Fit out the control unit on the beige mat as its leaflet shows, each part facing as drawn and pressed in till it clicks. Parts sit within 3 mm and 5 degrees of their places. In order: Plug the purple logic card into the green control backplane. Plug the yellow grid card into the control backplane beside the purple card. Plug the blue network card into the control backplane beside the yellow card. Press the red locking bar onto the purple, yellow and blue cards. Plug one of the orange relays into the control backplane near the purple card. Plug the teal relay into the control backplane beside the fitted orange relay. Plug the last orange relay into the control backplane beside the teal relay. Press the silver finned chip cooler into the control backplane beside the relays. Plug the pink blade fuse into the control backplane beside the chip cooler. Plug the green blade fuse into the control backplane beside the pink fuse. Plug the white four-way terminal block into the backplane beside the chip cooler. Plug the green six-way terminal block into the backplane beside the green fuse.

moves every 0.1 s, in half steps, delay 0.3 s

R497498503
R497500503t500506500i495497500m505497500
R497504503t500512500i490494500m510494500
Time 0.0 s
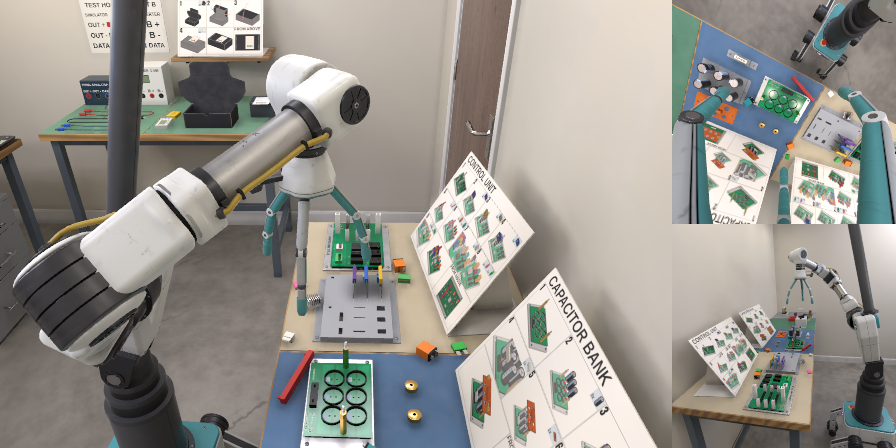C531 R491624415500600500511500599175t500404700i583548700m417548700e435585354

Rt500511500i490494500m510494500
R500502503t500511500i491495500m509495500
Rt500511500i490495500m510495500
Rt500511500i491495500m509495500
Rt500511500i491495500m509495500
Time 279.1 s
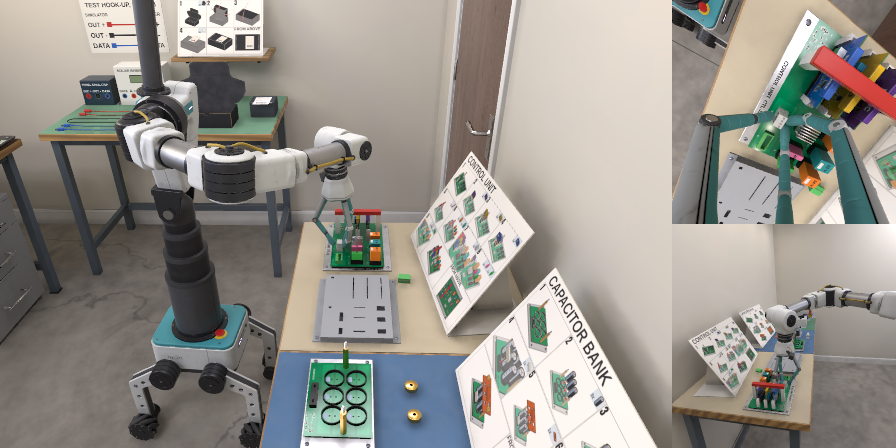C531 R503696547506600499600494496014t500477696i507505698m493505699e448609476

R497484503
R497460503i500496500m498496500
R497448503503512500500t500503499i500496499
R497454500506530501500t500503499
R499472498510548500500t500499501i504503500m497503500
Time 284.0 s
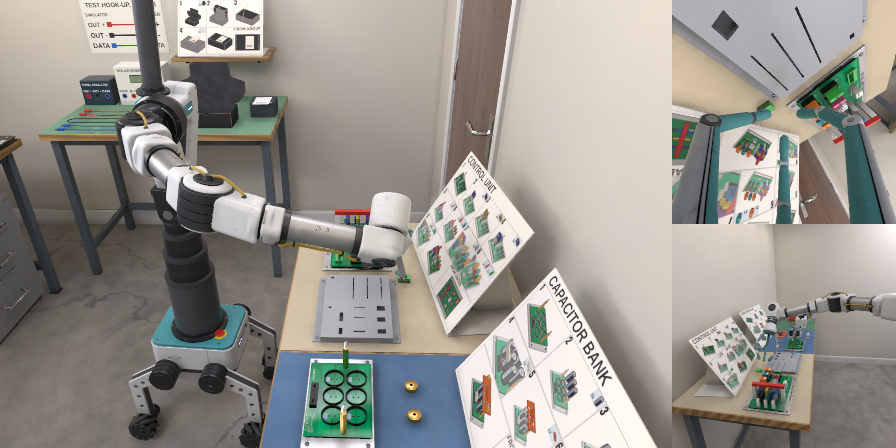C531 R535687510511579560475443579045t500471699i525514699m475515699e437619467

R512512493519554546500
R511512494519552546500
R510512497518552547500
R509512498519552549500
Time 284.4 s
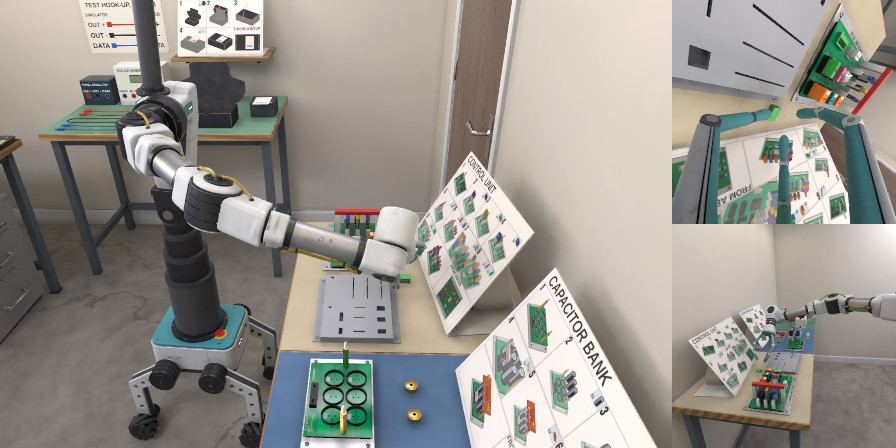C531 R539689507512574566523433571045t500471699i525514699m475515699e441622470

R507512502519550549500
R504512502518548547500
R501510504517542543500
R501508507514538540500
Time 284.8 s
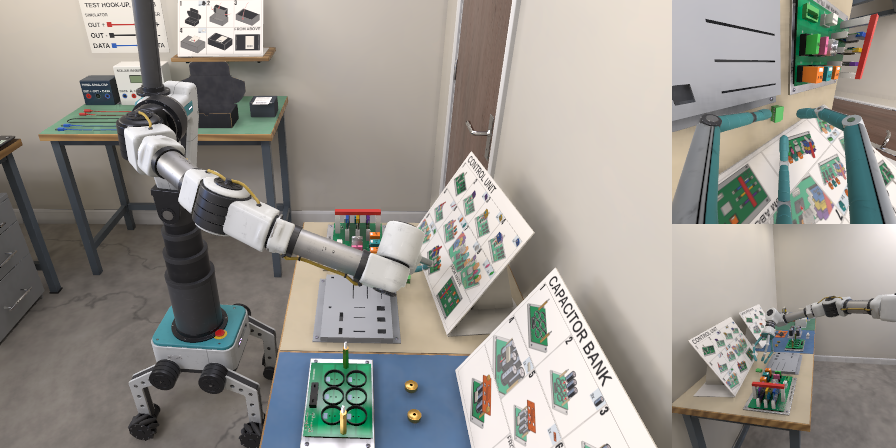C531 R541691507512571570556437554045t500471699i525514699m475515699e443624472

R499508508515534537500
R499506508511526530500
hold
hold
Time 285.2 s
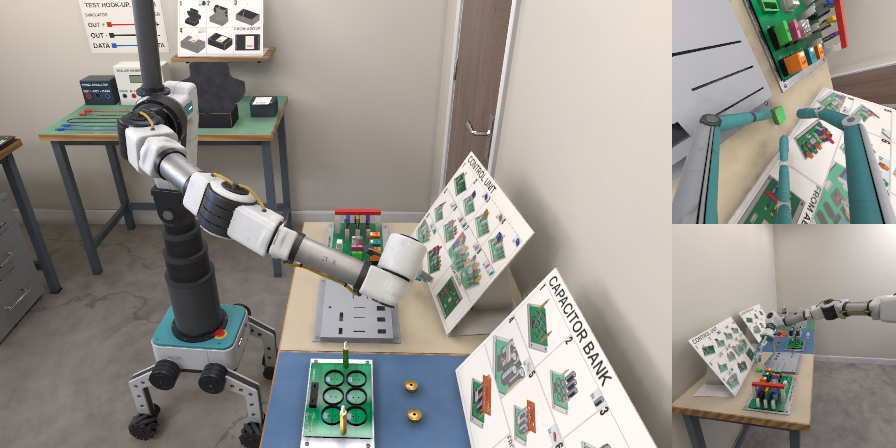C531 R542693507513566574585454526045t500471699i525514699m475515699e445628474

hold
hold
R497496503
hold
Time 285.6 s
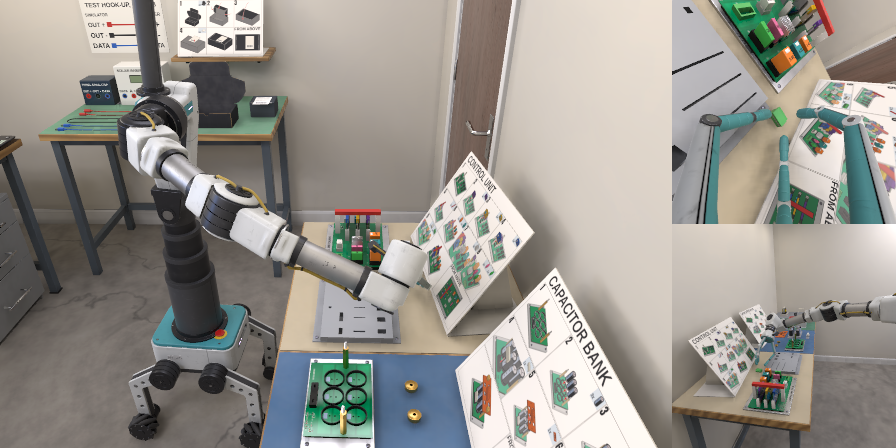C531 R542694508513564576591462517045t500471699i525514699m475515699e446629475

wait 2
R496502511t500501500i498499500m502499500e507514499
R497508518500498500500t500506499i491495498m509495498
R498514523t500501500i498499500m502499500
R500512523i502501501m498501501
R499514524t500498501m496502501
R499514524
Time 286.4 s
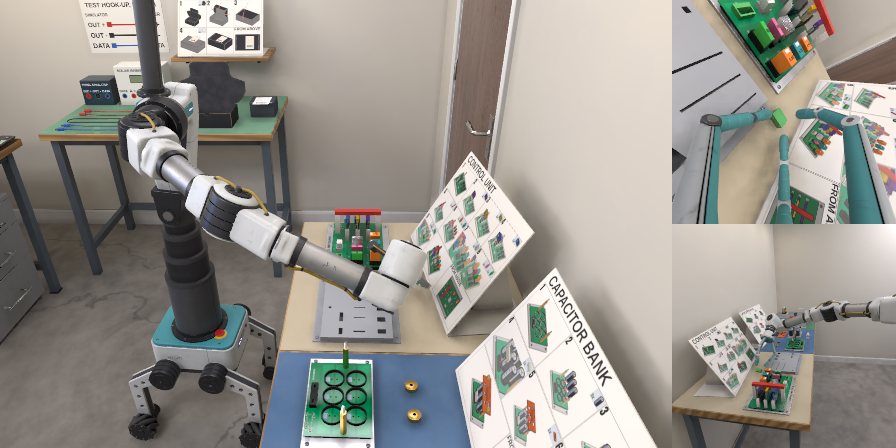C531 R542695509512564576591462517038t500473699i522512699m478513699e446630475

R499512518
R499506514t500503500i497499500m503498500
Rt500505500i495498500m504497500
Rt500505500i495497500m504498500
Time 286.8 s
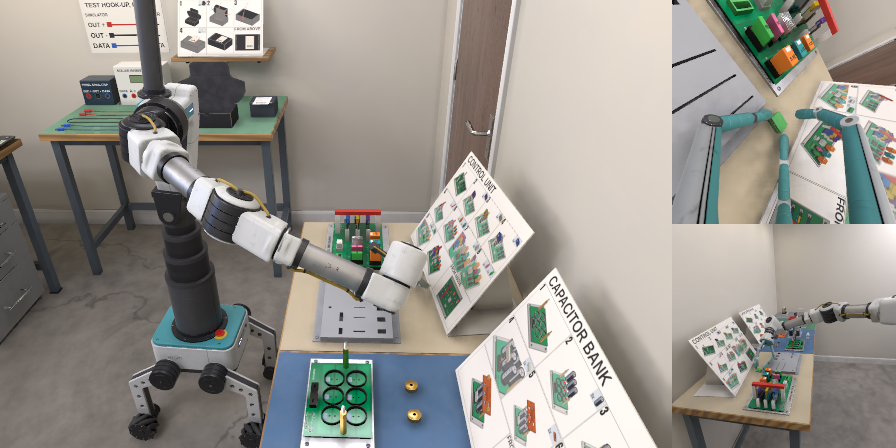C531 R542698512512564576591462518041t500473700i524513700m477513700e446631475

Rt500500499i495497500m501500500
R497496503t500499500i495497500
Ri495497500m500499500
Ri495497500
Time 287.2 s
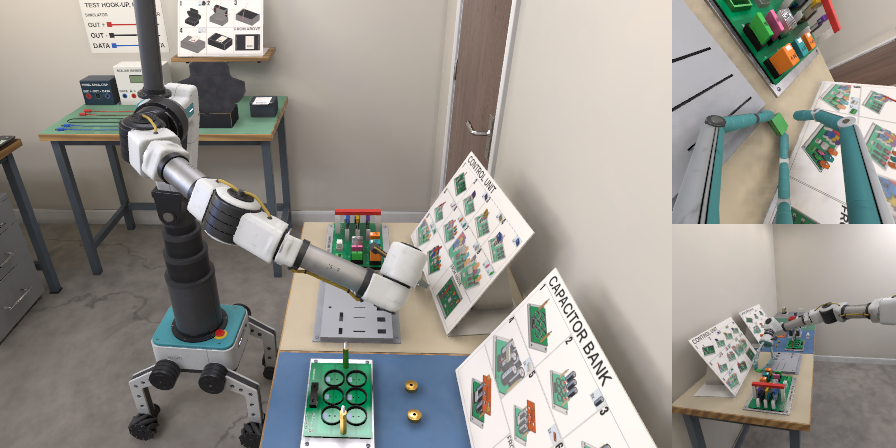C531 R543699514512564576591462518034t500476700i519511700m479513700e446632475

Ri495497500
Ri495497500
Ri495497500
Ri495497500
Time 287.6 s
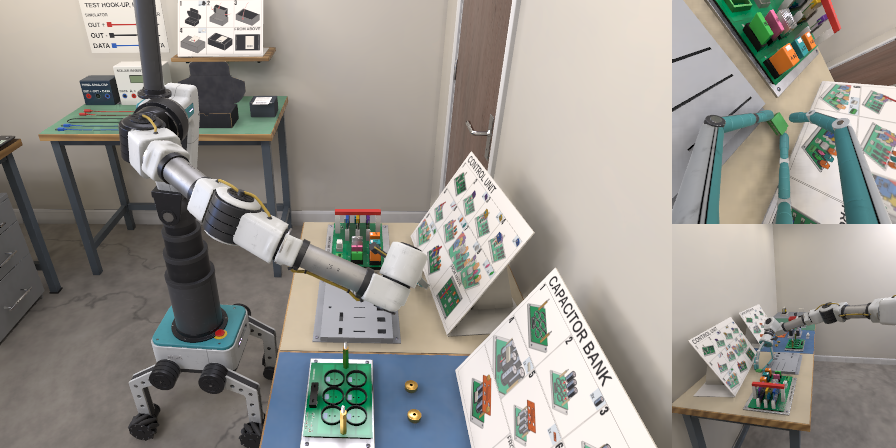C531 R543699514512564576591462518030t500475700i513507700m479513700e446632475

Ri495497500
Rt500502499i498499499m503498499
Rt500509498i492496496m510494497
Rt500514496i486492493m518489494
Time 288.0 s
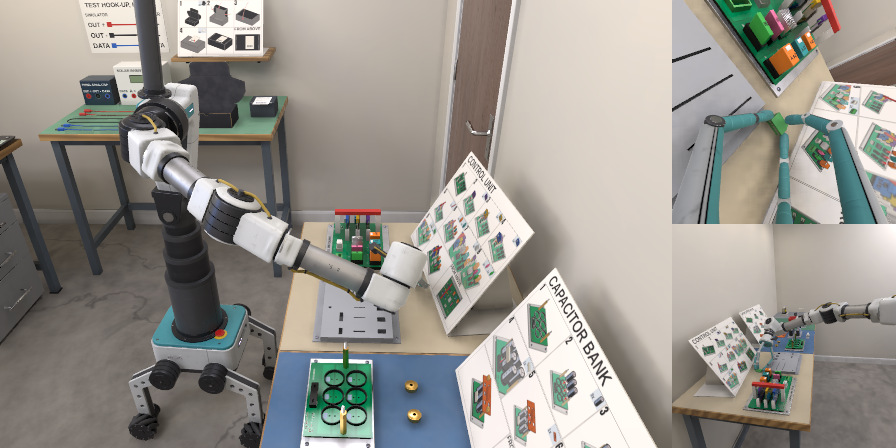C531 R543699514512564576591462518025t500475700i506504700m479513700e446632475

Rt500517495i483490491m521486492
Ri488493494m518484492
Rt500513496i492495496m515485493
Rt500510497i496498498m512487495
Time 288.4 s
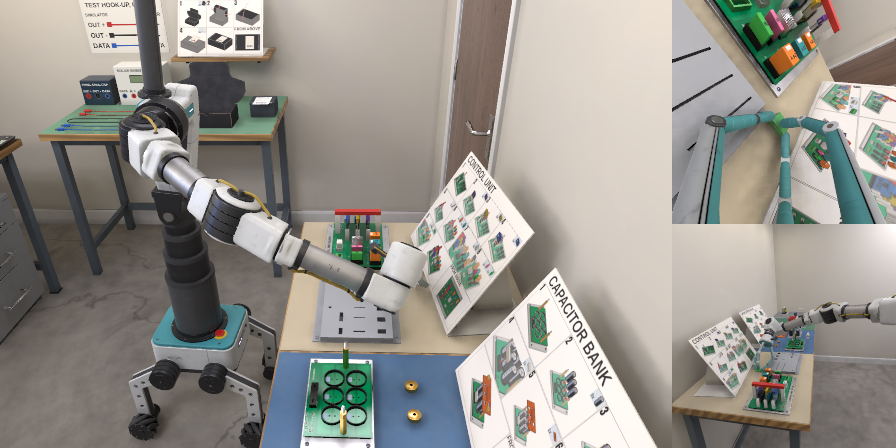C531 R543699514512564576591462518018t500478699i498499696m483513699e446632475

Rm512486495
hold
Rm511485495
hold
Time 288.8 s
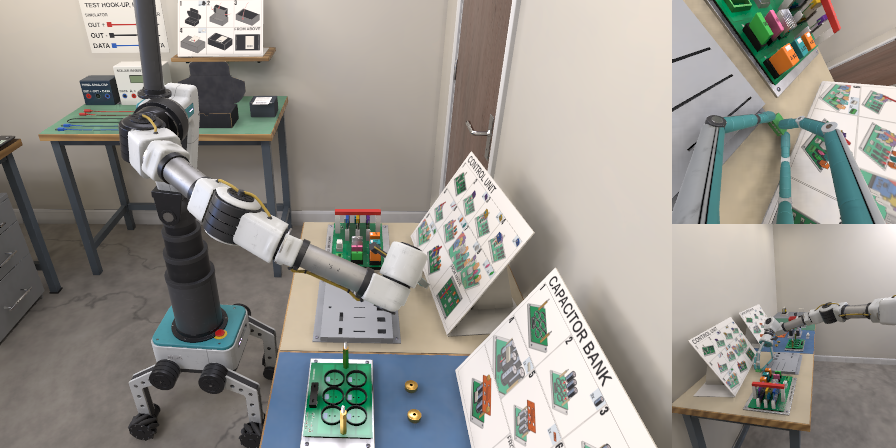C531 R543699514512564576591462518018t500478699i497499696m482513699e446632475

R497482503
R497458503499498498500
R494444502491494489500
R487450500481484474500
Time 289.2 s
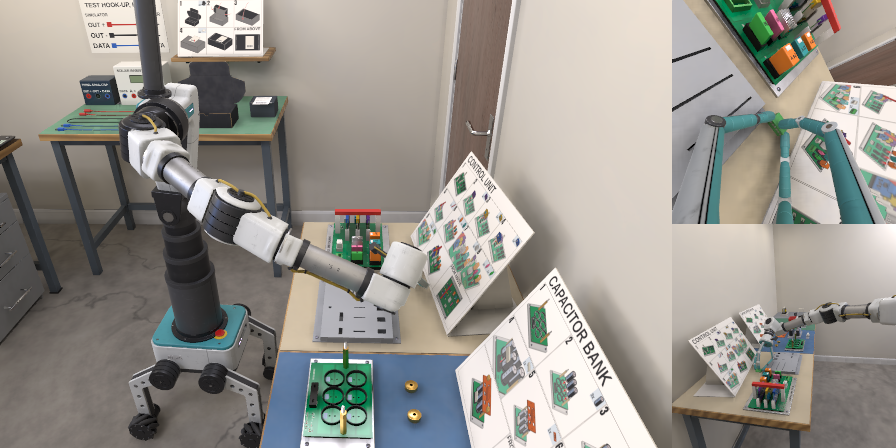C531 R543699514512564576591462518019t500478699i497498696m482512699e446632475

R478464492471476461500i496499499m511484495
R466474484464470452500
R455480472460466450500
R443482464459462449500
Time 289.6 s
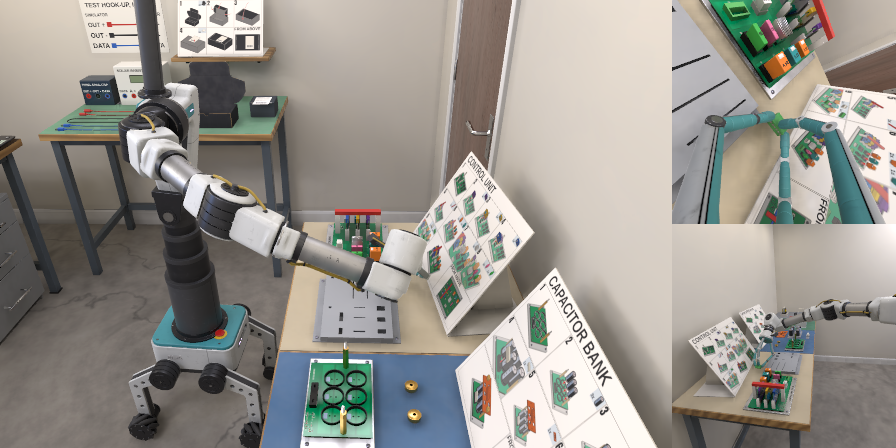C531 R542692513513567573588458523019t500478699i497498696m482512699e444626472

R434484456457460453500t500512497m513484494
R429488450455460454500
R422490445455460457500t500513496m514483493
R417494441453458458500i496499498
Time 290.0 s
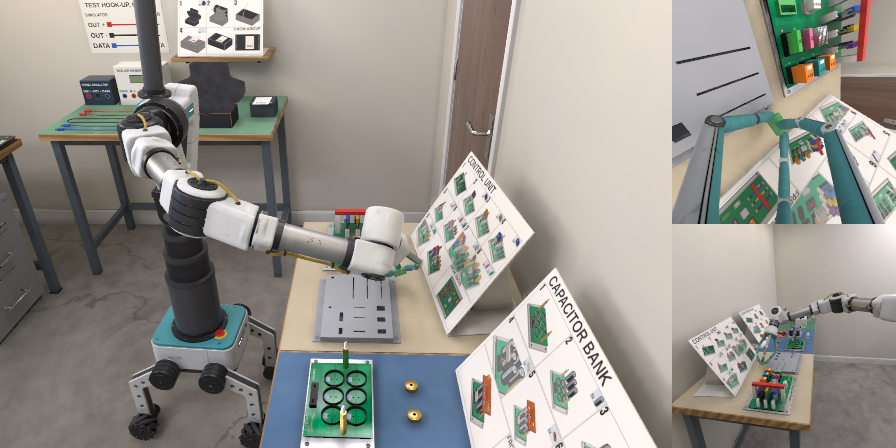C531 R536690508521577560566443549020t500477699i497498696m481511700e431619463

R413496440451456462500t500514496m515482492
R413500440451456465500i495499498
R417504441448456467500
R419506445448456470500t500515496
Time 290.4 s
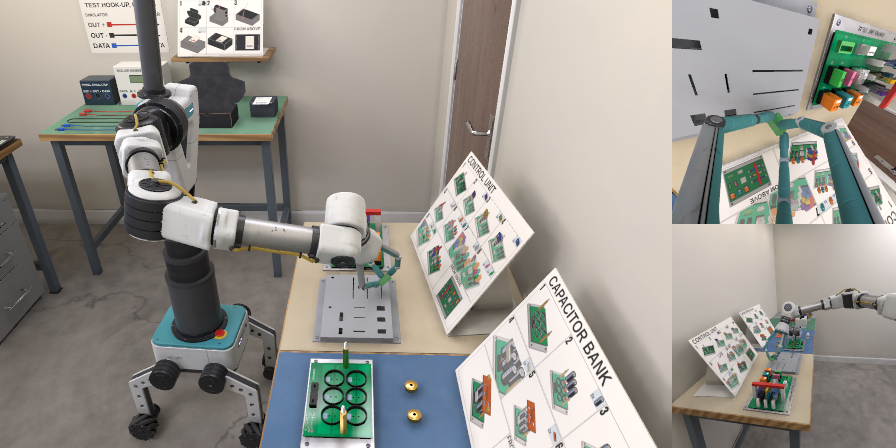C531 R524689498531584544536447577019t500478699i497498696m481511700e414615454

R424508448446454472500i495498498m516481492
R431510453446454474500
R440514461444456478500
R452518472444456481500i494498498
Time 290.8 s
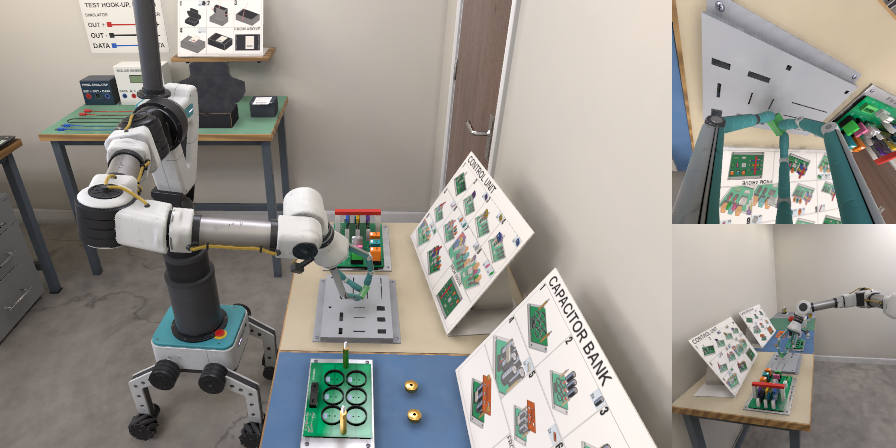C531 R509691485540588525500473596019t500478699i496499696m481511699e390616449

R465518482448460483500t500516495i494498497m517480491
R477516490454466488500
R487510497467476491500
R493504501481486495500
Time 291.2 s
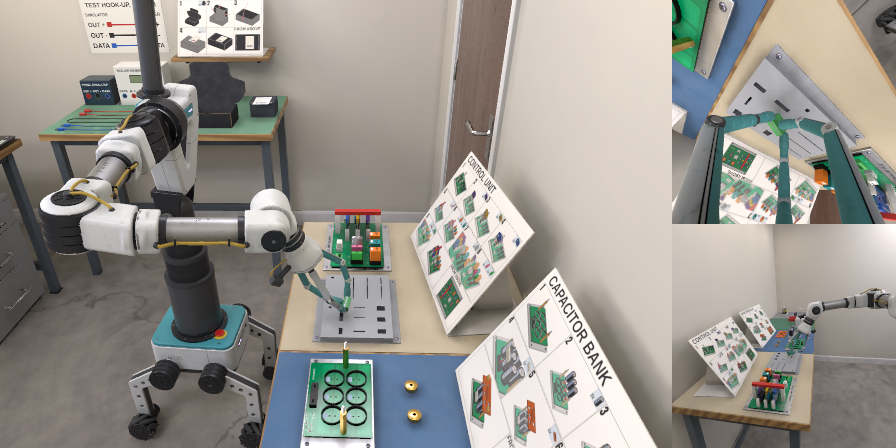C531 R500693477547588509476503597020t500478699i496498696m481511699e381618448

R497500503
hold
hold
Rt499515496i495498498
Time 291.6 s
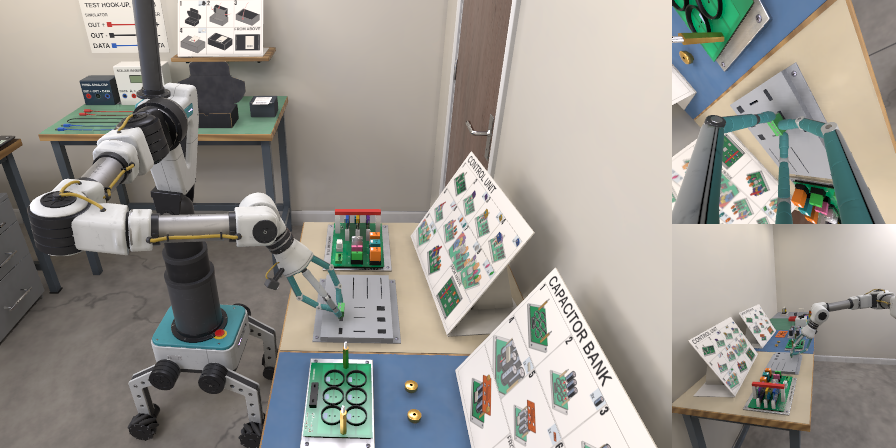C531 R498695475552585498461526588020t500478698i496498696m481511699e377618449

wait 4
R500502503503498495500t499515495i496499498
R500506503505496491500
R501508502505496491500
R500508500504498492500
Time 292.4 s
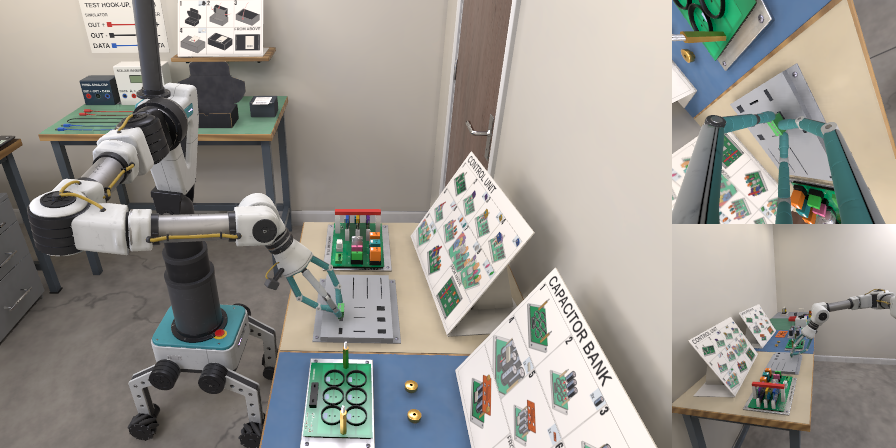C531 R498695475552585498461526588020t500478699i496498696m481511699e377618449

R500508503
R497508503
R498504504t499515496i497499499m518480491
hold
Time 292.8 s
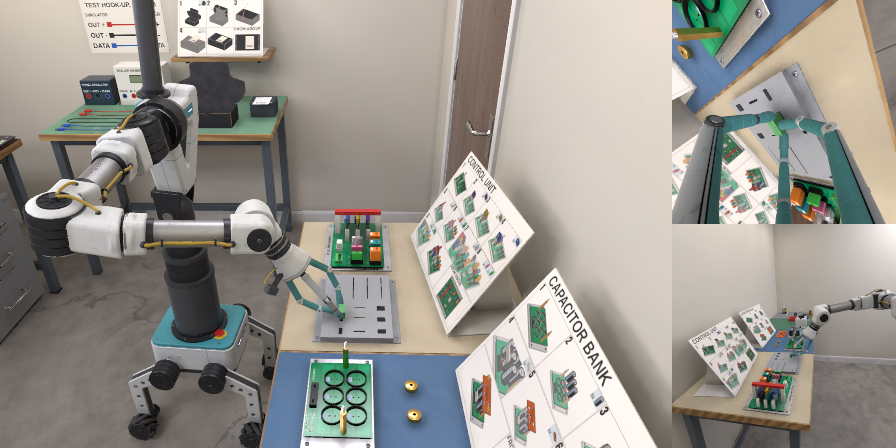C531 R498697475556583501460525588019t500478698i496498695m481511699e374619449

hold
hold
R498498501t499512497i498499499m514486494
R498500501t500504499i499500500m505495498
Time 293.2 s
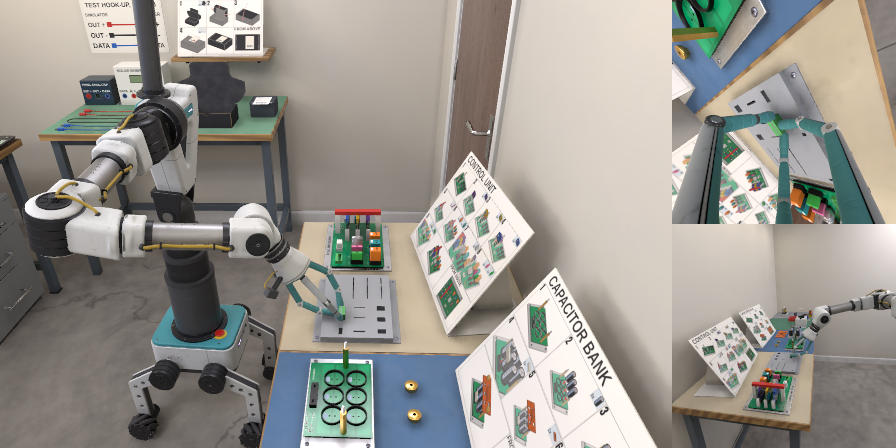C531 R498698475557582502460525588019t500478698i496498696m481511699e374619449

Rt500499500i501500500m499500500
Rt500499500i501501500m499500500
Rt500498500i502501500m499500500
R498496504t500498500i502502500m498500500
Rt500494500i507504501m495502500
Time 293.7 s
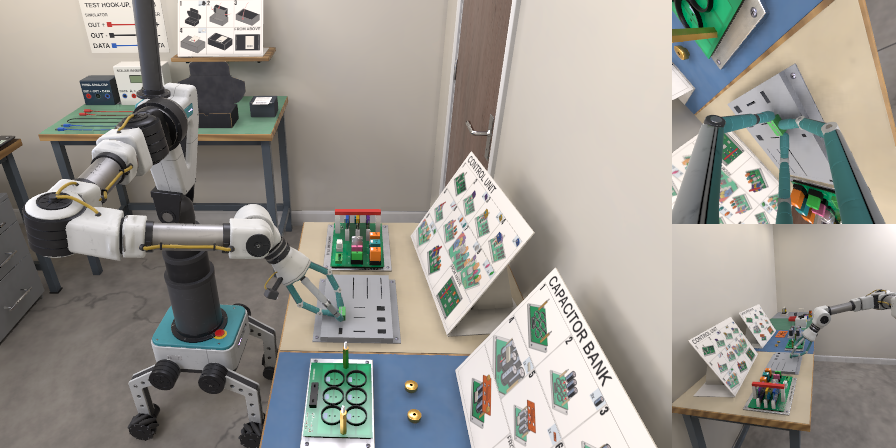C531 R498699475557582502460525588021t500476699i497499696m480513699e374619449

Rt500489501i519510503m491505500
Rt500492501i523513503m494503500
Rt500497500i525514503m498501500
R497502503500498503500t500503500i518510504m503498500
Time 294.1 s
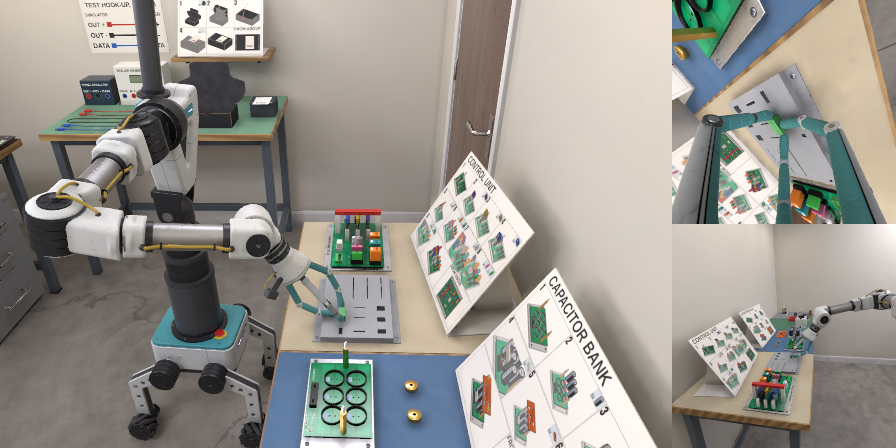C531 R498699475557582502460525588028t500471699i503502696m476514700e374619449

R497500503493490508500t500505500i513508504m505497500
R498494501487478516500i512507504
R501488502479466522500t500501500i510506504m501499500
R504482502476458527500t500503500i512505504m501500500
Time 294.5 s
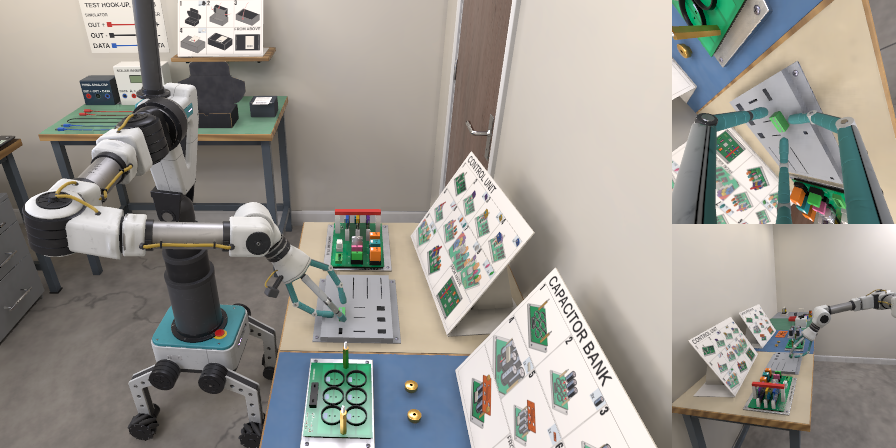C531 R499697475557582502460526588041t500466699i512507695m472516700e374619449

R507480502475452530500i512505503
R508480504477448532500i511504502e572480501
R511482504477446532500i507503501
R510484502480446532500i500501500
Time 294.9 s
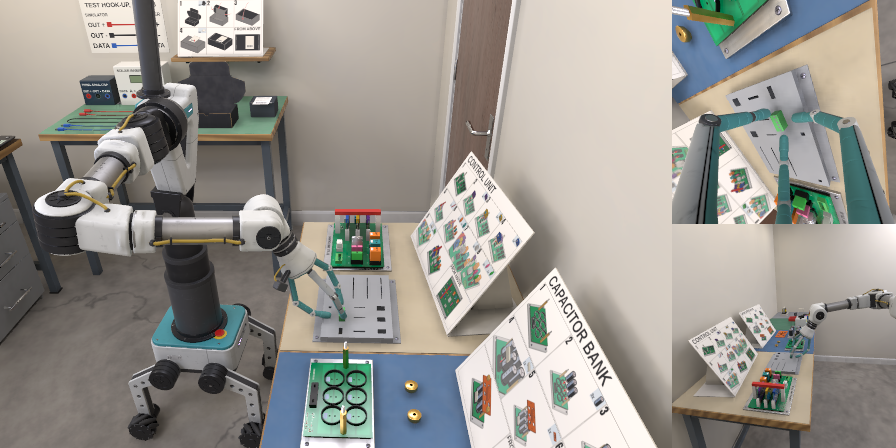C531 R499696475545589502440529575040t500471699i520512699m476514700e383617448

R508490504482446532500i497499500
R510494502487446531500i496498499
R508500504488446530500
R508504504491446530500
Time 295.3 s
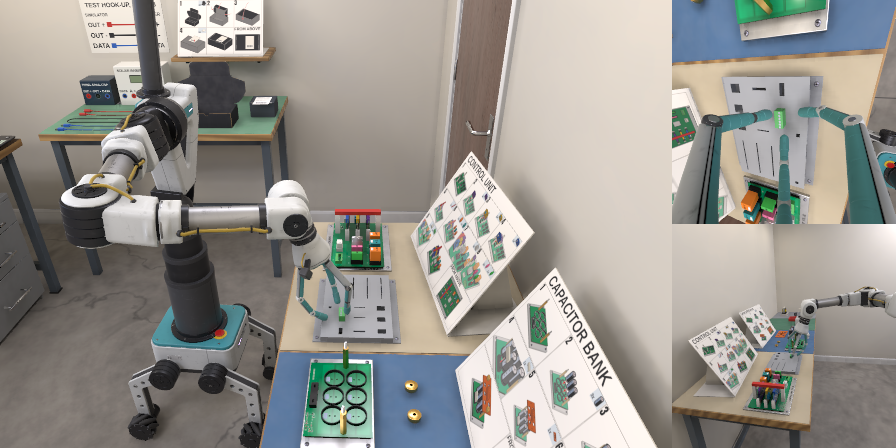C531 R499694475529596501418524552045t500473699i528515700m476514700e393614449

R505508503493452526500e568486520
R505508503496462521500
R503506503497476513500
R498504501t500503500i498499500m502498500
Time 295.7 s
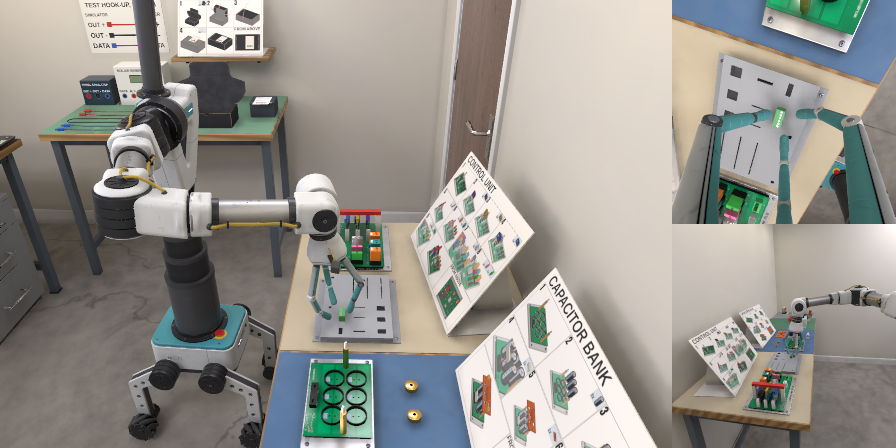C531 R500695475508600501402508517042t500473699i524514699m476514700e409612453

Rt500505500i496498500m504497500
Rt500505500m504497500
Rt500505500i496498500m504497500
Rt500500501i496498500m504498500
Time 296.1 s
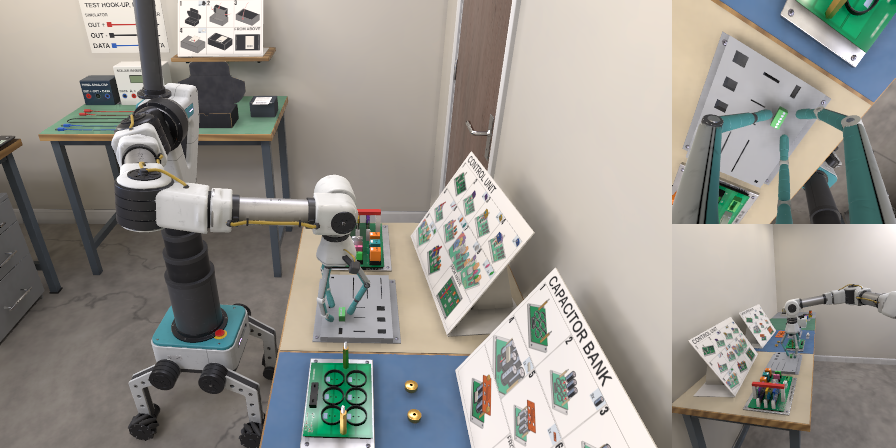C531 R500697475500600500400500504041t500474699i523513699m477514700e414610454

Rt500499500i496498500m504498500
Ri497498500m504498500
Ri497498500m504498500
Ri497498500m504498500
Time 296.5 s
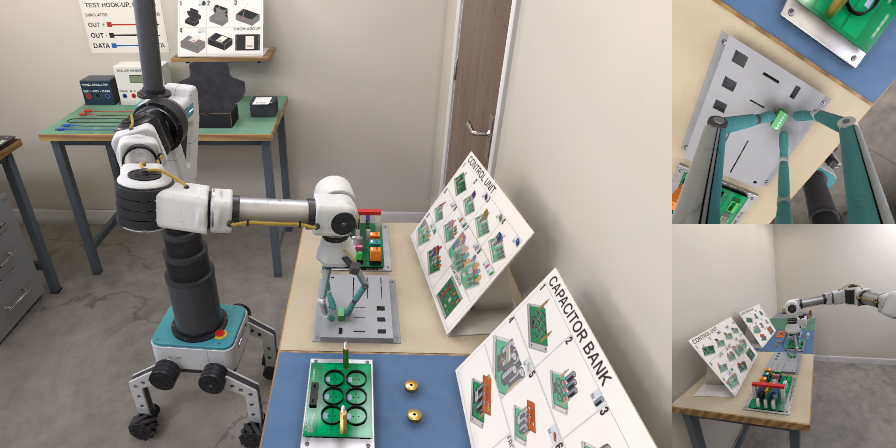C531 R500697475500600500400500503029t500478700i518511699m482510699e414610454

Ri497498500m504498500
Ri497498500m504497500
Ri497498500m504497500
Ri497498500m504498500
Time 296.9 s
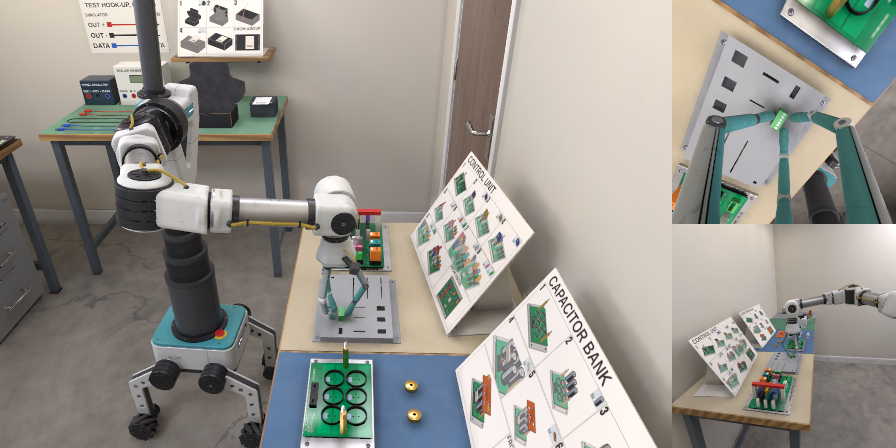C531 R500697475500600500400500504023t500477700i514508699m487507699e413611454

Ri497498500m504498500
Ri497498500m504498500
Ri497498501m504497500
Ri496498501m501499500
